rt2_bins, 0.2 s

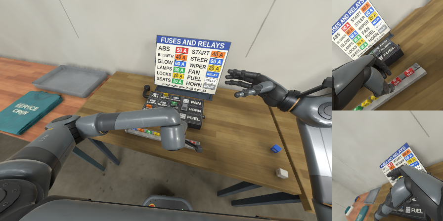R 470 -195 340, 8 99 -10, 100 -8 -5, 96, tips 17 -13 122, 29 106 123, 6 107 125, -18 107 121. L 412 -40 61, 5 -1 -100, -98 21 -5, 25, tips 17 -26 124, 25 -67 125, 6 -68 125, -13 -40 67. Base. Camera 127 7 582, 65 5 -76, 8 -100 0

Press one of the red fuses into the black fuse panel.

0 128 128 128 128 128 128 0 128 128 128 128 128 128 128 128 128 128 128 128 127 122 115 128 128 128 213 128 128 128 128 128 128 128 129 128 128 128 128 128 128 128
